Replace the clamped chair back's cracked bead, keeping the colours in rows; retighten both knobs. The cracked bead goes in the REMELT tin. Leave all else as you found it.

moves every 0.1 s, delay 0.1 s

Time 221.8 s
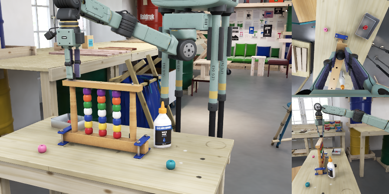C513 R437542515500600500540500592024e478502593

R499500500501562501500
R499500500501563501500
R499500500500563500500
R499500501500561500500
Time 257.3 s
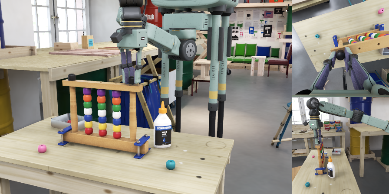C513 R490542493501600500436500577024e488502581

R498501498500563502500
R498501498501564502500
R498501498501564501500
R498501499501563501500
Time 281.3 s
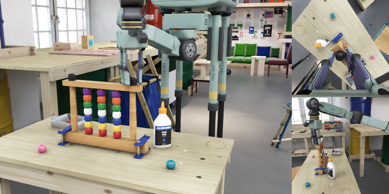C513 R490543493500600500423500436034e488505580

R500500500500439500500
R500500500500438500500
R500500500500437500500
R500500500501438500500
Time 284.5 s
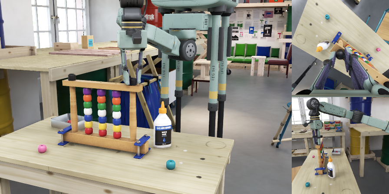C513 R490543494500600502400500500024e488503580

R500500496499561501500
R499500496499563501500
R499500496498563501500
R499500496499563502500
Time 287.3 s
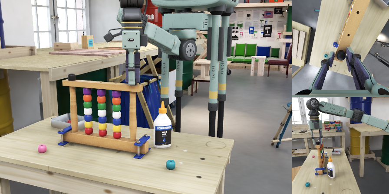C513 R490543493500600500484500599034e489502580

R500501500500447500500
R500500500500457500466
R500500500500477500500
hold
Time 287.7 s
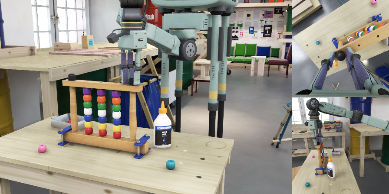C513 R489543493500600500433499574027e488503580

hold
hold
hold
hold
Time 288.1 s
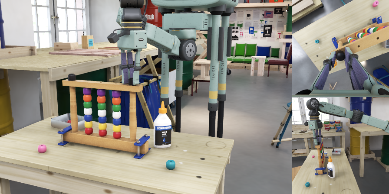C513 R489543493500600500433499574025e488503580

hold
R501500499500511500500
R501500499500530500500
R501500499500543500500
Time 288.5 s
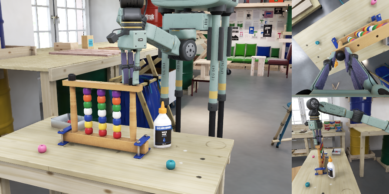C513 R489543493500600500447499585024e488502581

R501500499500549500500
R501500499500551500500
R501500499500551500500
R501500498500550500500
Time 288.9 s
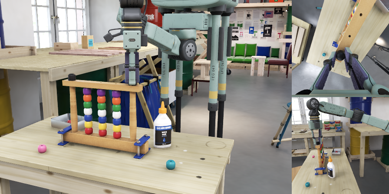C513 R489543493500600501513499599025e489501581

R501500498500547500500
R501500498499545500500
R501500498499544501500
R500500498499544501500
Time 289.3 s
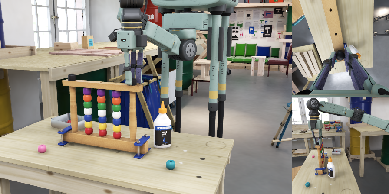C513 R490543493500600501568500573024e489500581

R500500498500544500500
R500500498500535500500
R500500498500519500500
hold
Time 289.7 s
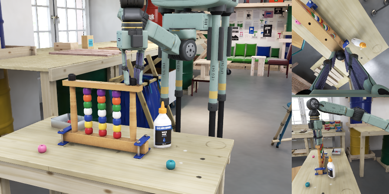C513 R490543493499600501593500537024e490499581

R500500498499503499500
hold
hold
R500500498499501500517
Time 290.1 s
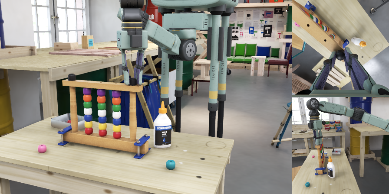C513 R490543493500600501593500536024e490499581

hold
hold
hold
R500499500500501500500
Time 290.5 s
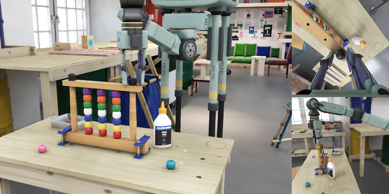C513 R490543493500600500593500536041e490499581

hold
R500500500
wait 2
R500486501
R502473505500497500500
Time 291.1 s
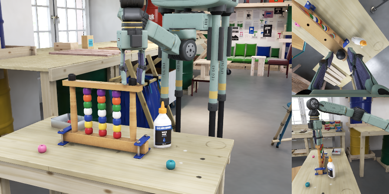C513 R489543493500600501594500535041e490498581

R510471523500484500500
R517480542500472500529
R517489545500471500500e471489540
R514494536501476499500
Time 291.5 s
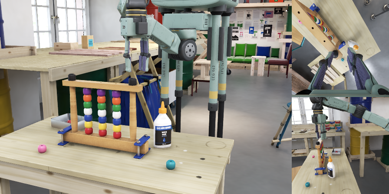C513 R494532504499600500581501558044e483491594

R508499519501486499500
R503501507
R501501501
hold
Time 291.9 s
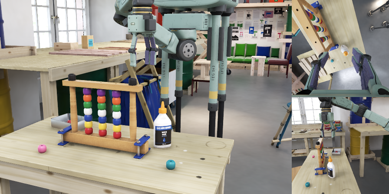C513 R497531511499600500570501571070e480491598

hold
hold
hold
hold
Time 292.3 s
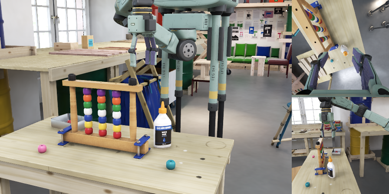C513 R497531511500600500571500571070e480491597

hold
hold
hold
hold
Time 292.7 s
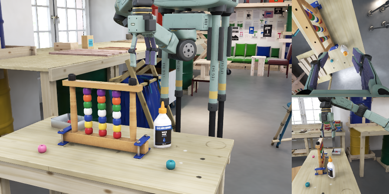C513 R497532511500600500571500571070e480491597

hold
hold
hold
hold
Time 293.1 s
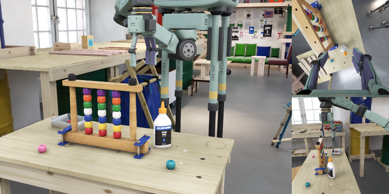C513 R497532511500600500571500571070e480491597

done
